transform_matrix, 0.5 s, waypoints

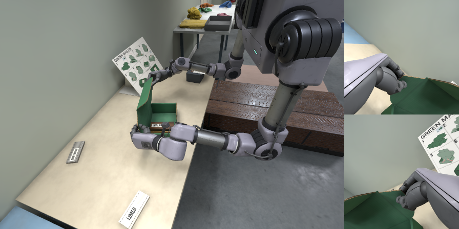R 540 -162 182, 35 91 -24, 94 -35 1, 0, tips 15 39 123, 21 50 125, 5 51 125, -11 52 122, -29 49 109. L 541 160 183, 34 -91 -24, -94 -35 -1, 0, tips 14 -41 123, 21 -53 125, 5 -53 126, -11 -54 121, -28 -49 110. Base. Camera 335 651 714, 8 -72 -68, -100 -4 -7
right matrix: 0.079 0.935 0.345 0.540 0.231 -0.354 0.906 -0.162 0.970 0.008 -0.244 0.182; gripper: 0.000; thumb: 0.015 0.039 0.123; index: 0.021 0.050 0.125; middle: 0.005 0.051 0.125; ring: -0.011 0.052 0.122; little: -0.029 0.049 0.109
left matrix: 0.075 -0.936 0.343 0.541 -0.231 -0.351 -0.907 0.160 0.970 -0.012 -0.243 0.183; gripper: 0.000; thumb: 0.014 -0.041 0.123; index: 0.021 -0.053 0.125; middle: 0.005 -0.053 0.126; ring: -0.011 -0.054 0.121; little: -0.028 -0.049 0.110
base: 0.000 0.000 0.000

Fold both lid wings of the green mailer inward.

right matrix: 0.119 0.839 0.531 0.515 0.201 -0.544 0.814 -0.149 0.972 0.010 -0.233 0.182; thumb: 0.020 0.072 0.105; index: 0.019 0.029 0.115; middle: 0.005 0.041 0.120; ring: -0.011 0.046 0.119; little: -0.029 0.048 0.109
left matrix: 0.121 -0.840 0.529 0.517 -0.205 -0.542 -0.815 0.148 0.971 -0.010 -0.237 0.182; thumb: 0.020 -0.074 0.105; index: 0.020 -0.034 0.115; middle: 0.005 -0.039 0.119; ring: -0.011 -0.049 0.119
